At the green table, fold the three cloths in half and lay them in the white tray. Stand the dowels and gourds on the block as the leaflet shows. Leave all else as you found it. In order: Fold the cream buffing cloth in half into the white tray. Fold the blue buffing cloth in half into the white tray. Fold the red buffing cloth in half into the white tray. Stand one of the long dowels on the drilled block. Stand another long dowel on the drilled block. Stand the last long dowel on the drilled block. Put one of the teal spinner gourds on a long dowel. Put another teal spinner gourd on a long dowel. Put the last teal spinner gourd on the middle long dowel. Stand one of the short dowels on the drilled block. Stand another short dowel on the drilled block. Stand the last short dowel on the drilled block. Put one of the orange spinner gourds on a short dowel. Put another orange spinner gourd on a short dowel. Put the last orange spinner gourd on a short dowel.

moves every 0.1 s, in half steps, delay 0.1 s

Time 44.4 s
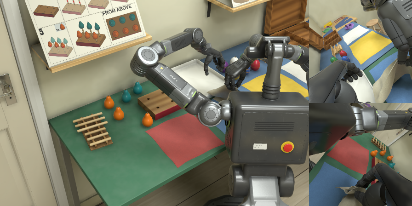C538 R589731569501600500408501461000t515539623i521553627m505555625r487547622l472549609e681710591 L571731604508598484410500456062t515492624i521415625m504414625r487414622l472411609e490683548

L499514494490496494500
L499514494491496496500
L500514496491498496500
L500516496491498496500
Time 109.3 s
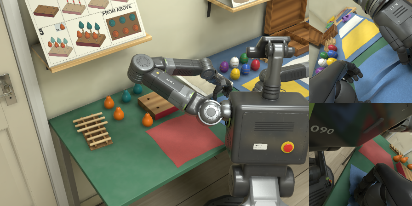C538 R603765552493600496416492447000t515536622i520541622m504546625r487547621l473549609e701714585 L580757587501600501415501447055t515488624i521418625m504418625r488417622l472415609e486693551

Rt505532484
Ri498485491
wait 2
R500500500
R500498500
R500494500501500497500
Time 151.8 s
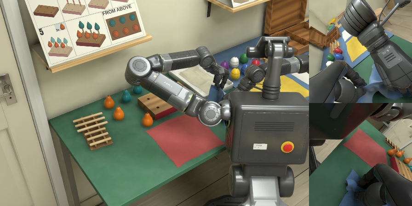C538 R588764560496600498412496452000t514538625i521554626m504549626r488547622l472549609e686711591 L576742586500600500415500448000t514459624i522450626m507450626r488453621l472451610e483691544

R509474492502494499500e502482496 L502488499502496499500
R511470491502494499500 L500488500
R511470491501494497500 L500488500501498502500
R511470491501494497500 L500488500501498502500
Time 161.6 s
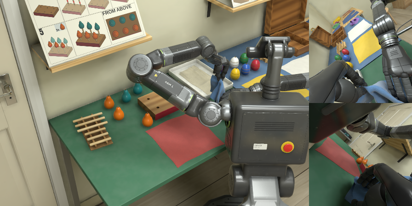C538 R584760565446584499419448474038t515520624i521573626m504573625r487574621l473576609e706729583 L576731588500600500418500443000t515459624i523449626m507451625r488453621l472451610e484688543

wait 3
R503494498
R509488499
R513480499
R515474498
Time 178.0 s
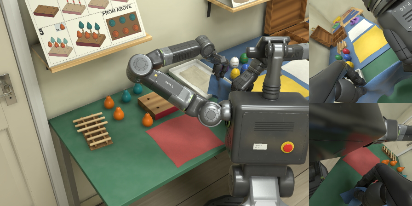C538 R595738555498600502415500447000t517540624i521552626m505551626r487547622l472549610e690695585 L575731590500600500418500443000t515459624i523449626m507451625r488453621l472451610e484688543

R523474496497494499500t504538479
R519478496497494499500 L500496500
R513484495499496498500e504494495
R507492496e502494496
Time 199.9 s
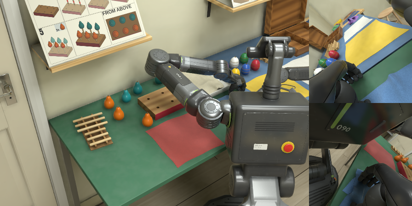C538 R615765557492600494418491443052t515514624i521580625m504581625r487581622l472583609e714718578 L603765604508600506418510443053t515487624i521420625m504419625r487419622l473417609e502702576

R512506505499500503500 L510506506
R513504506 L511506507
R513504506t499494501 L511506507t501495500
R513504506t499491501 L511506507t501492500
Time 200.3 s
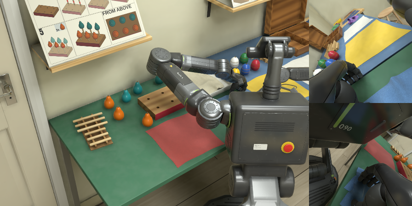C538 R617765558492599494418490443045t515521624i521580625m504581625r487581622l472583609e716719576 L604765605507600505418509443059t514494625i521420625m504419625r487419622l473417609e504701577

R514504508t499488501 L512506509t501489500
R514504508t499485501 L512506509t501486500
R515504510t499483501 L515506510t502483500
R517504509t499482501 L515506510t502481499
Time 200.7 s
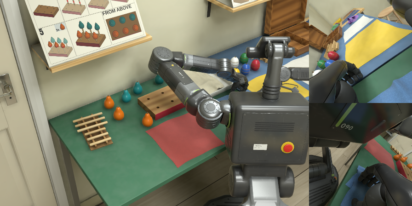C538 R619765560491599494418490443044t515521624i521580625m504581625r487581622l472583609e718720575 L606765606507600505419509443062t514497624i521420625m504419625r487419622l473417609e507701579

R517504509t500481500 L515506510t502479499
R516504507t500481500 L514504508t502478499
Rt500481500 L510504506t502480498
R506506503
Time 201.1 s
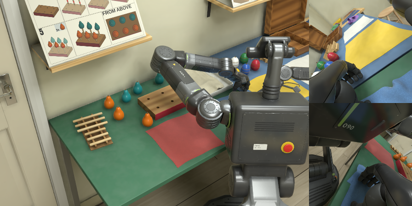C538 R621765561491599494418490443051t515515624i521580625m504581625r487581622l472583609e720720573 L608765608507600505418509443051t515486624i521420625m504419625r487419622l473417609e509700580

R505506501t500484500 Lt502488499
Rt500484500 Lt501494500
Lt501498500
Lt501501500
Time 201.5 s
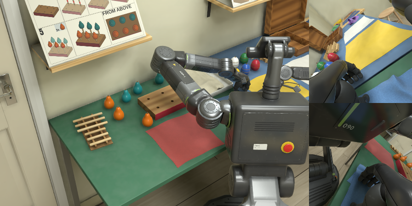C538 R621765561492599494418490443053t515513625i521580625m504581625r487581622l472583609e720720573 L609765608508599506418510443042t516477623i521420625m504419625r487419622l473417609e509701580

R505504501t500496500i500499500r500497500l500496500 L503500501t501500500i500502500m500502500r500502500l500502500
R505502501t501509499i500495500m500498500r500495500l500494500 L502496499t500501501
R505498501t500501500i500498500r500499500l500498500 L499492498t500502501
R504492500500500500500t500506499i500497500m500498500r500498500l500498500 L495486496498502501500t500503501
R506488499501500497500t500499500i500501500r500502500l500502500e501486497 L491486492498502504500t499505500e494494494
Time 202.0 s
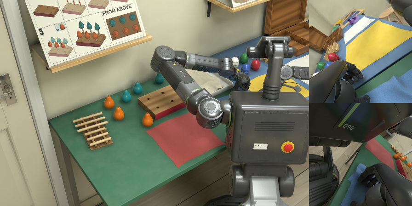C538 R622764562492599494418490443047t515516624i521577625m504579625r487578622l472579609e720720573 L609764608508600506418510443043t516479624i521421625m504421625r487421622l473419609e509701580

R508492502503500494500 L487492489497500506500t499505500
R511498507503500494500l500502500 L484498488497500506500t499504500
R512500509502500496500 L482498489496500505500
R514500508502500496500 L484498488496500505500
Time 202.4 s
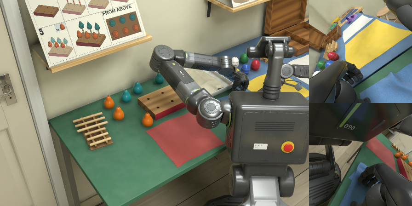C538 R624763563495600496418494443048t515516624i521578625m504578625r487579622l472581609e720718572 L606763606504600503418505443048t515484624i521421625m504421625r487421622l472419609e508699579

R513500506502500496500 L484498488498500504500t500501500
R510500506502500496500 L485500490498500504500
R507500505 L489500493
R505500501502500499500 L493500495
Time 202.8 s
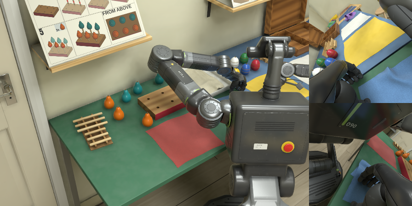C538 R626764565497600498418496443048t515515624i521578625m504578625r487579622l473581609e722718571 L602763604502600501418502443048t515485624i521421625m504421625r487421622l472419609e506698577

hold
hold
L501498497
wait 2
R499500498 L499500498
R499502498 L499502498
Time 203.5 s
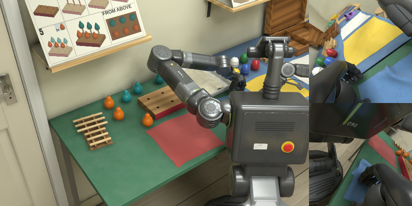C538 R627764565498600498418497443048t515515624i521578625m504578625r487579622l473581609e722717571 L602763604502600501418502443048t515485624i521421625m504421625r487421622l472419609e505698576

R499504498 L499506498499500503500
R498506497 L499508498
R498506497 L500508496
R496506498502498499500 L500508496
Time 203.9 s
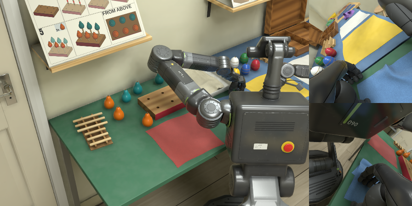C538 R627765565498600498418497443048t515515624i521578625m504578625r487579622l473581609e722718571 L602765604500600501418501443048t515485624i521421625m504421625r487421622l472419609e505698577

hold
R499504498 L499502498
L499504498
hold
Rt499501500
hold
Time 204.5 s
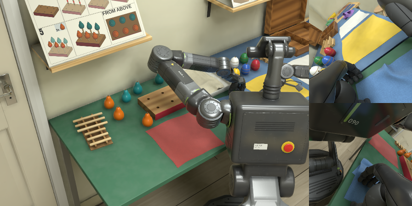C538 R626766565498600499418498443048t515515624i521578625m504578625r487579622l473581609e721718571 L602766603500600500418500443048t514484624i521421625m504421625r487421622l472419609e506698577

hold
Rt499505500i500495500m500496500r500495500l500495500 Lt501495500i500505500m500505500r500506500l500505500
R499502498498500501500t500505500 Lm500510500l500509500
Rm500496500r500495500l500495500 Lm500504500l500504500
R499502498498500504500i500496500m500496500r500495500l500495500 Li500505500m500504500r500505500l500504500
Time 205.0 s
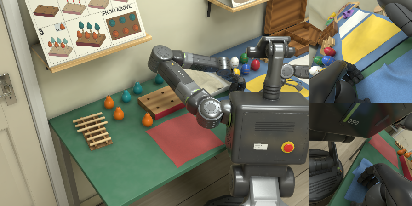C538 R626766565498600499418498443044t515515624i521574625m504575625r487575622l473576609e721718572 L601766603500600500418500443042t515484624i521425625m504428625r487426622l472425609e506698577

Ri500496500m500496500r500496500 Lm500502500l500502500
Rt499501500m500496500r500497500 Lt500495500i500504500l500503500
R499504498t500511499i500497500m500499500r500496500l500497500
Rt501525495i500490498m500496499l500497500 Lt501494500
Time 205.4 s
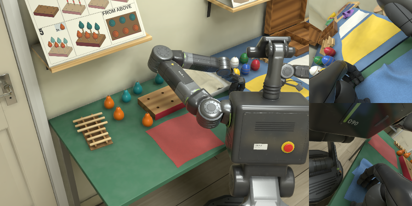C538 R626765565497600498418497443040t516515624i521570625m504570625r487570622l473572609e721719571 L601766603500600500418500443039t514484624i521430625m504430625r487430622l472428609e506698577

Rt503539488i500483495m500492497r500497500l500497500 Lt501493500
Rt503540486i499482494m500490497r500497500l500496500 Lt501491499i500503500m500501500r500504500l500503500
Rt502518494i499489497m500492499r500494500l500494500 Lt502476495i500511498m500506499r500506500l500506500
Rt500501501i500496500r500493500l500493500 Lt504462488i500518495m500510497
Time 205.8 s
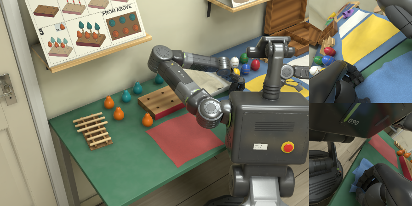C538 R626766565497600498418496443000t517545617i521558622m504562622r487566622l473568609e722719571 L601765603500600500418500443036t515482625i521432625m504431625r487432622l472430609e506698577

Rt499494504i500498501m500499502r500493500l500494500 Li499516495m500510497r500505500l500505500
Rt499491504i500499501r500495500l500495500 Lt501486496i500508498m500507499r500506500l500506500
Rt499491504i500499501r500496500l500496500 Lt498523507i500486503m500491503r500494500l500494500
Rr500496500l500496500 Lt498527507i501484503m500488503
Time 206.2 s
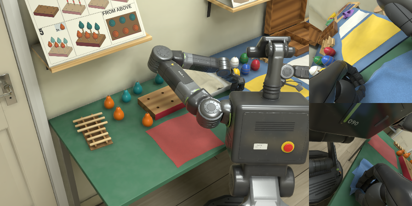C538 R626766565497600498418496443005t516539621i520558624m504560624r487558622l473561609e722719571 L602766604500600501418501443000t517456619i521442623m504440623r487439622l472437610e506699577

Rt500496502m500500501 Lt498528505i500484502
Rt500497501m500499501l500498500 Lt499516502i500490501m500496501
Rr500499500 Lt500512501i500501500m500501500
Rr500499500l500498500 Lt500510501i500504500
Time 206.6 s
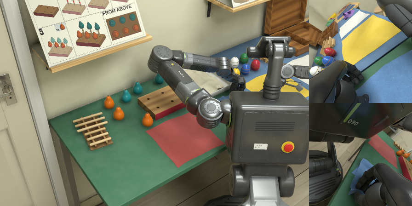C538 R626766565497600498418496443008t516536623i521557625m504560625r487555622l473557609e722719571 L602766604500600501418501443034t515476624i521425626m504429626r487430622l472428609e506698577

Rt500497501 Li500505500
Rt500498501m500499500 Lt500505501m500502500r500503500l500502500
Rt501509498i500495499m500496499 Lt500497501i500506500m500506500r500506500l500505500
Rt502521491i500488495m500492497r500499500 Lt500496500i500506500
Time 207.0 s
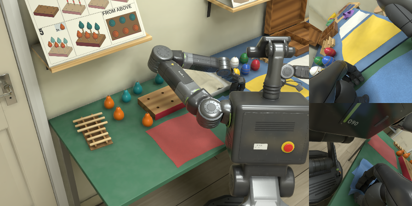C538 R626766565497600498418496443008t515536623i521557624m504560625r487554622l473555609e722719571 L602766604500600501418501443031t515476624i521430626m504431626r487431622l472429609e506698577

Rt504533483i499481492m501489495l500499500 Lt500495500i500506500m500506500r500506499l500506500
Rm501491496r500498500 Lt501494500i500506500m500506500r500506499l501506500
Lt501494500i500506500m500506500r500506500l501506500
Rt504528485i499482493m500494498r500498500l500498500 Lt501493500i500507500m500506500r500505500l500506500
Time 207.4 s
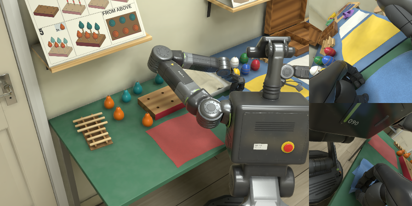C538 R626766565497600498418496443000t515542621i520554624m505553623r487553622l473555609e722719571 L601765603500600500418500443020t514473625i521438626m504439626r487439621l472437610e506698577

Ri500481492m500493497r500498500 Lt501491499i500507499m500506499r500505500l500506500
Rt504529484m500492497r500498500l500498500 Lt501490499i500507499m500506499r500505500l500506500
Rt503529484i494482492m500492497r500497500l500497500 Lt500494499i500506500m500506500r500505500l500506500
Ri499480491 Li500505500r500505500l500506500
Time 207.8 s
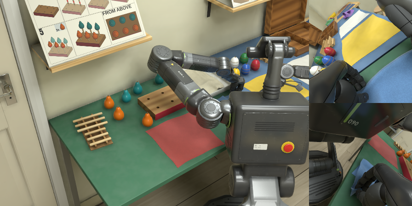C538 R626766565497600498418496443000t514544621i520554624m504552623r487550622l473553609e722719571 L601765603500600500418500443011t514472626i521446625m504446625r487445622l472444610e506698577

Li500506499m500505500r500505500l500506500
Rt506530484i498479491m501492497 Lt501489498i500504499m500501500r500506500
Lt502474492i499510496m500505497r500504500
Rt506530483m501491496r500499500l500499500 Lt505460483i498517492m501508495
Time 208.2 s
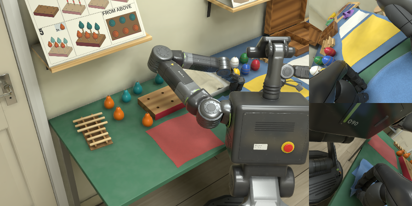C538 R626766565497600498418496443000t514543622i521553625m503552624r487549622l473551609e722719571 L601765603500600500418500443006t514472626i521451625m504450625r487452622l472450610e506698577

Rt506531483i498478490m501490496r500498500l500498500 Lt506457478i497519490m501510494
Rt506532482 Lt506460479
hold
Ri498477489 Li497520490m501510495
Rt506533481m503490495
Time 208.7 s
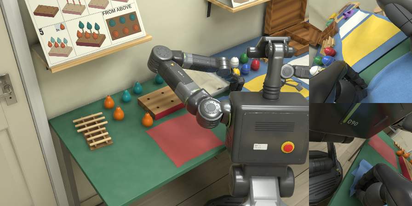C538 R626765565497600498418496443000t514543623i521553626m502551625r487547622l473549609e722719571 L601766603500600501418501443000t515465624i522452625m504451624r487453622l472451610e506698577

Li497521489
Ri498477489 Lt506460480m501511495
Li497522489
hold
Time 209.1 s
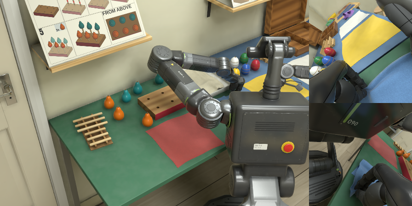C538 R626765565497600498418496443000t515543623i521552626m505551625r487547622l473549609e722719571 L602765603500600501418501443000t514464624i521451625m505451625r487453622l472451610e506698577

Lt506461479
Lt506460479m500511494
hold
hold
Li497523488
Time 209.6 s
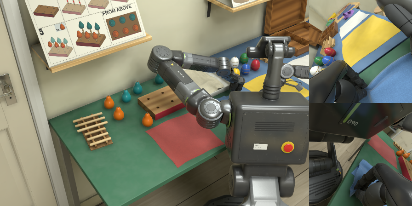C538 R626765565497600498418496443000t515543623i522552626m506551625r487547622l473549609e722719571 L602765603500600501418501443000t514464624i521451625m502452625r487453622l472451610e505698577

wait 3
R502500499 L500500500
R501496497 L497496499
R501490497502500499500 L497490499
R500484496 L496484498t506460479
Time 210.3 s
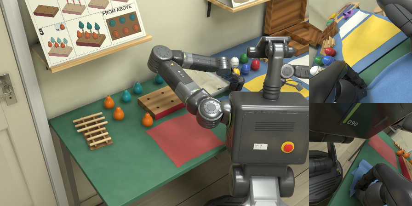C538 R626765565497600498418496443000t515543623i522552626m506551625r487547622l473549609e722719571 L601765603500600500418500443000t514464624i521451625m502452625r487453622l472451610e505698577

R497480495501500497500 L498480497500500500500
R497480495501500497500 L498480497
R498480497 L496480498e495500496
R498482497502500499500 L496480498498500501500
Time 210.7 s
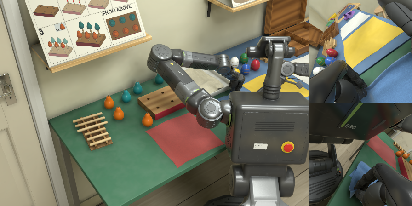C538 R626761564498600499418498443000t515543623i522552626m506551625r487547622l473549609e721717572 L601762603500600500418500443000t514463624i521450625m502452625r487453622l472451610e505696576

R496482498502500496500 L496482498
R498482497e495480503 L496482498
R498486497 L498486497
R501490497 L499490498
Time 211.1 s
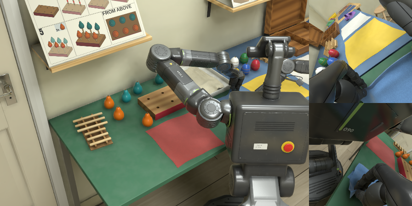C538 R625758564500600500418500443000t515543623i522552626m506551625r487547622l473549609e720713572 L600758603500600500418500443000t514463624i521450625m502452625r487453622l472451610e504695575

R499494498 L499494498
hold
hold
hold
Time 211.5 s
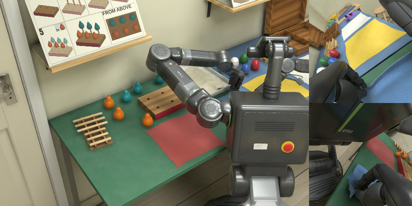C538 R625757564500600500418500443000t515543623i522552626m506551625r487547622l473549609e720712572 L600757603500600500418500443000t514463624i521450625m502452625r487453622l472451610e504695574

hold
hold
hold
L499500498
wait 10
R501496497
R498490497 L498490497
R494482494 L494480494
R491472492 L488470491
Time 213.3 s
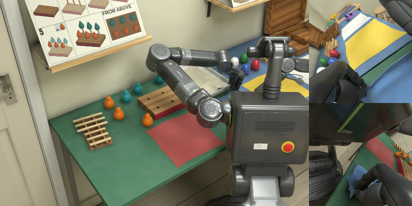C538 R625756564500600500418500443000t515543623i522552626m506551625r487547622l473549609e719712572 L600756603500600499418500443000t514463624i521450625m502452625r487453622l472451610e503695574

R487464489 L485466490
R485460490502502499500 L485462490
R486460492 L488460491
R487460494 L488458491
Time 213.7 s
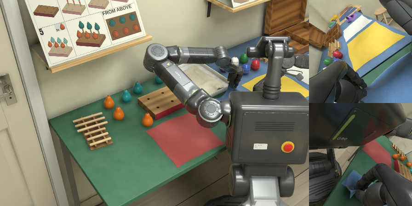C538 R622749562500600500418501443000t515543623i522552626m506551625r487547622l473549609e717708574 L597749601500600500418500443000t514463624i521450625m502452625r487453622l472451610e501692570

R488460495e489476504 L489460493e490496487
R489460497e489472502 L490458494
R492458498 L491458496
R493458500 L494456497
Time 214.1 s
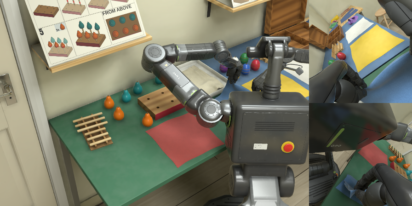C538 R620741562500600500418501443000t515543623i522552626m506551625r487547622l473549609e714703575 L594741600500600500418500443000t514463624i521450625m502452625r487453622l472451610e498691567

R494458501 L495460499500498500500
R495460503 L494458501
R494460506 L493458504500500500500
R494458506 L491458505
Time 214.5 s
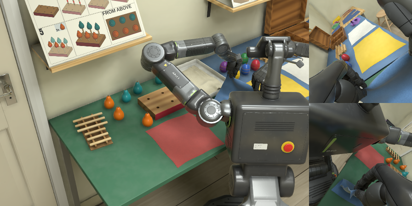C538 R619733562500600500418500443000t515543623i522552626m506551625r487547622l473549609e712699575 L593733600500600500418500442000t514463624i521450625m502452625r487453622l472451610e498688564

R492458507 L491458505
R492460507e489480502 L492458507
R492460507e489480502 L492460507
R493460508e487480501 L493460508e504498502
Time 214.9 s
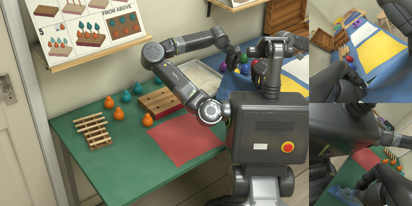C538 R617725564500600500417500444000t515543623i522552626m506551625r487547622l473549609e710696576 L591725602500600500418500443000t514463624i521450625m502452625r487453622l472451610e497686562

R493460508e485482502 L493460508
R494460510501500502500e487484501 L494462510504500502500
R494460510 L495458512507500505500
R497462511504500502500 L497460511507500505500
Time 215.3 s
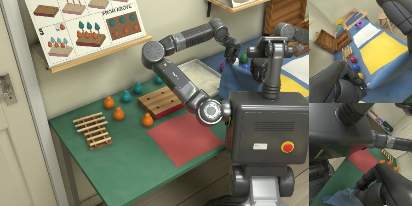C538 R615716567500600501417500444000t515543623i522552626m506551625r487547622l473549609e707692576 L589717604499600501418500443000t514463624i521450625m502452625r487453622l472451610e498684562

R499462514 L500460512507500505500
R500462516504500502500 L500464516508500507500
R501464518 L502462520508500507500
R504464519503500501500 L503464521508500507500
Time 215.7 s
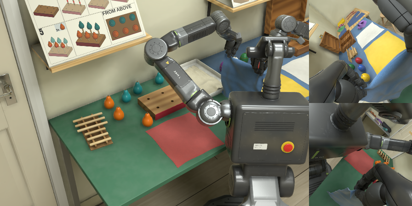C538 R615709570498600503418500443000t515543623i522552626m506551625r487547622l473549609e705689576 L589709608495600507418500443000t514463624i521450625m502452625r487453622l472451610e501681562

R504466519503500501500e494486497 L506466518507500505500
R505472516e494488497 L504472514506500503500
R502480511e496492498 L503480510505500501500
R501490506501500502500 L501490506
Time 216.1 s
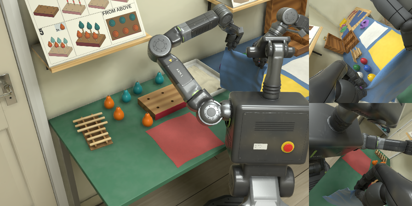C538 R616703574498600504418500443000t515543623i522552626m506551625r487547622l473549609e703687575 L590703612492599511418500443000t514463624i521450625m502452625r487453622l472451610e504677563

hold
L501498497501500502500
L501498497
hold
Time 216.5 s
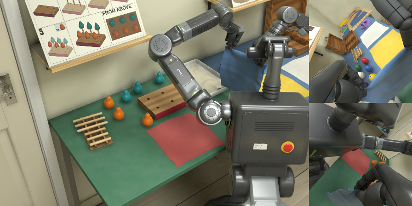C538 R615702575497600504418500443000t515543623i522552626m506551625r487547622l473549609e703686575 L590702612491599512418500443000t514463624i521450625m502452625r487453622l472451610e505677563

R501498497
hold
hold
hold
